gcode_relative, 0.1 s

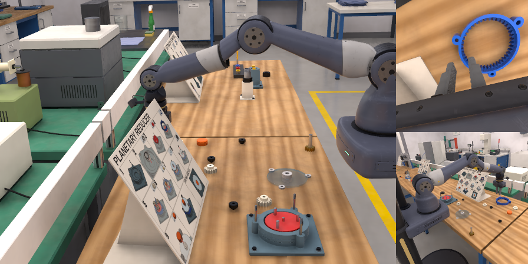R 713 -130 76, -1 1 -100, -13 -99 -1, 24. Base. Camera 526 1256 655, 4 -93 -36, -100 -3 -3

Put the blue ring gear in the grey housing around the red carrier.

G91 G1 X0.7 Y0.2 Z-1.7
